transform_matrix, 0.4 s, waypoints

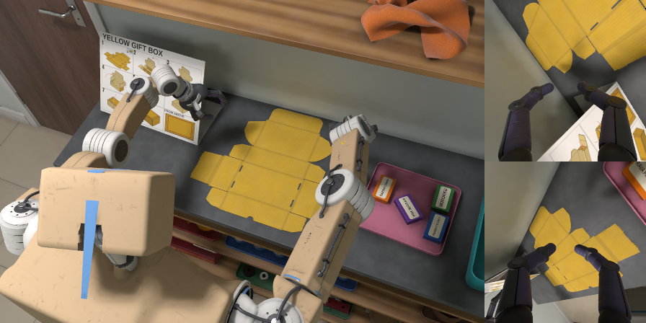R 648 -191 197, 37 33 -87, -66 -56 -50, 29, tips 0 -23 146, 0 23 147. L 650 193 199, 38 -32 -87, -67 55 -50, 38, tips 0 28 146, 0 -26 146. Base. Camera -177 -414 1397, 47 31 -83, 40 -91 -11
right matrix: 0.650 -0.661 0.374 0.648 -0.760 -0.563 0.326 -0.191 -0.005 -0.496 -0.868 0.197; gripper: 0.029; thumb: 0.000 -0.023 0.146; index: 0.000 0.023 0.147
left matrix: -0.638 -0.668 0.383 0.650 -0.770 0.553 -0.318 0.193 0.000 -0.498 -0.867 0.199; gripper: 0.038; thumb: 0.000 0.028 0.146; index: 0.000 -0.026 0.146
base: 0.000 0.000 0.000

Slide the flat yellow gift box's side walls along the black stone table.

right matrix: 0.651 -0.661 0.373 0.648 -0.759 -0.563 0.326 -0.191 -0.006 -0.495 -0.869 0.093; gripper: 0.030; thumb: 0.000 -0.024 0.146
left matrix: -0.638 -0.668 0.383 0.649 -0.770 0.553 -0.317 0.193 0.000 -0.498 -0.867 0.095; index: 0.000 -0.027 0.146
